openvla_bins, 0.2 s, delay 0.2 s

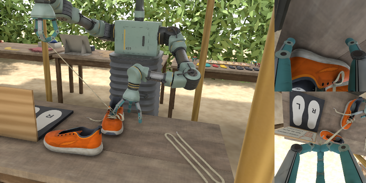R -386 -212 942, -4 95 32, 88 18 -43, 0, tips 0 -6 134, 6 4 134, -5 3 135. L -52 128 1204, -20 95 23, 82 29 -50, 142, tips 0 82 147, 71 -41 147, -71 -42 146. Base. Camera 535, 5 -95 -32

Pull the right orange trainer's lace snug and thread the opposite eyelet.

128 128 128 128 128 128 0 128 128 128 128 128 128 128 128 128 128 128 128 128 128 128 255 128 128 128 128 128 128 128 128 128 128 128 128
